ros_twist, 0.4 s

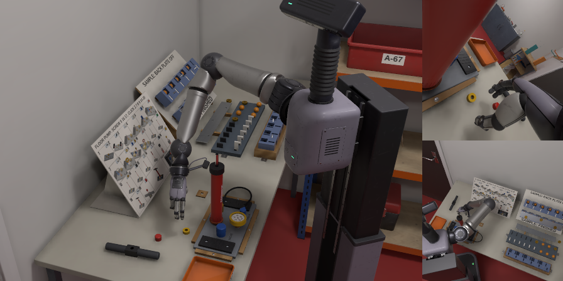R 412 -163 74, 0 0 -100, 39 92 0, 50, tips 13 8 104, 20 71 105, 5 70 105, -8 34 56. Base. Camera 675 1062 1126, -24 -81 -53, -96 28 0

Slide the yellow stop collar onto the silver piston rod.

twist: {linear: {x: -0.008, y: 0.042, z: -0.072}, angular: {x: 0.00, y: 0.00, z: 0.35}}
gripper: {position: 0.050}
thumb: {thumb_x: 0.000, thumb_y: 0.000, thumb_z: 0.000}
index: {index_x: 0.000, index_y: 0.000, index_z: 0.000}
middle: {middle_x: 0.000, middle_y: 0.000, middle_z: 0.000}
ring: {ring_x: 0.000, ring_y: 0.000, ring_z: 0.000}
cmd_vel: {linear: {x: 0.000, y: 0.000}, angular: {z: 0.000}}
